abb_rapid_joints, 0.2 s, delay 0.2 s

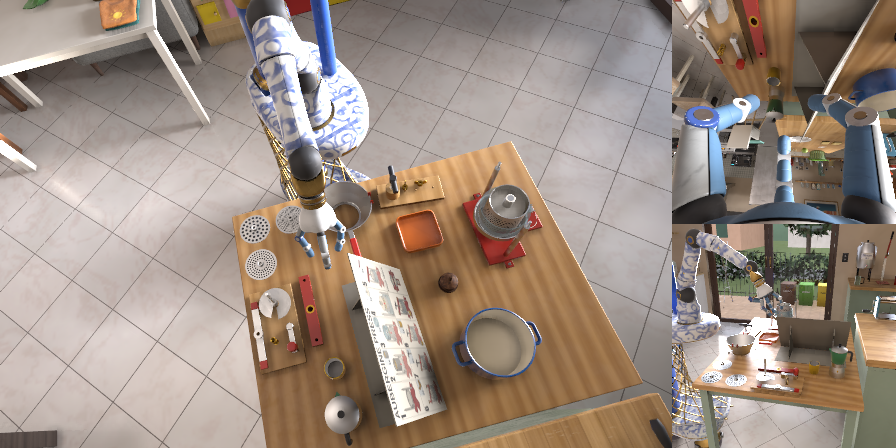R joints 42 19 21 103 -15 28 -54, 569 -240 318, 47 -22 -86, 71 68 21, 63, tips 0 -40 147, 34 20 147, -34 20 147. Torso joints 562. Base. Camera 945 -326 1264, -41 14 -90, 53 84 -11
MoveAbsJ [42.3,18.9,20.7,103.5,-14.9,28.2,-53.8], vmax, fine, tool0;
g_MoveTo 62.8;
Set_thumb [0.0,-39.7,146.7];
Set_index [34.0,19.7,146.8];
Set_middle [-33.9,19.6,146.8];
Set_torso [561.5];
Set_base [0.0,0.0,0.0];

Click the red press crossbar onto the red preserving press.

MoveAbsJ [43.6,29.5,17.0,102.3,-24.3,20.1,-63.1], vmax, fine, tool0;
Set_thumb [0.0,-39.8,146.7];
Set_index [34.1,19.9,146.7];
Set_middle [-34.0,19.7,146.7];
Set_base [0.0,0.1,0.0];
